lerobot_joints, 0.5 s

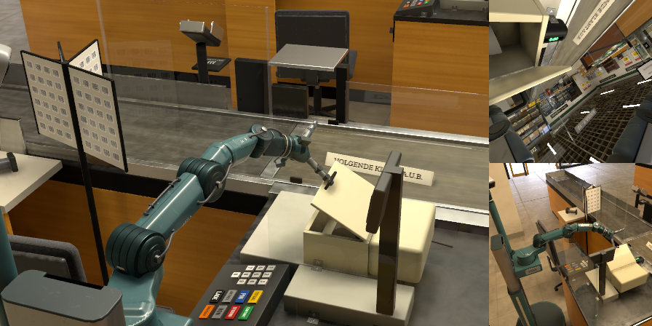R joints -17 29 70 31 -59 32 11, 803 -189 1146, 68 -61 -42, 73 48 49, 106, tips 0 -93 100, 10 93 101, -10 93 101. Torso joints 780. Camera -798 -647 2042, 80 35 -48, 37 -93 -6
{"j1.pos": -17.1, "j2.pos": 28.9, "j3.pos": 69.5, "j4.pos": 30.6, "j5.pos": -59.3, "j6.pos": 32.0, "j7.pos": 11.2, "grip.pos": 100, "thumb_x.pos": 0.0, "thumb_y.pos": -93.0, "thumb_z.pos": 99.9, "index_x.pos": 9.7, "index_y.pos": 93.0, "index_z.pos": 101.4, "middle_x.pos": -9.7, "middle_y.pos": 93.0, "middle_z.pos": 101.3, "t1.pos": 780.4}

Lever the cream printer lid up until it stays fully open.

{"j1.pos": -10.0, "j2.pos": 28.2, "j3.pos": 61.9, "j4.pos": 31.7, "j5.pos": -44.3, "j6.pos": 28.1, "j7.pos": 14.6, "grip.pos": 100, "thumb_x.pos": 0.0, "thumb_y.pos": -94.6, "thumb_z.pos": 97.4, "index_x.pos": 9.7, "index_y.pos": 93.8, "index_z.pos": 100.9, "middle_x.pos": -9.7, "middle_y.pos": 93.7, "middle_z.pos": 100.9, "t1.pos": 780.5}
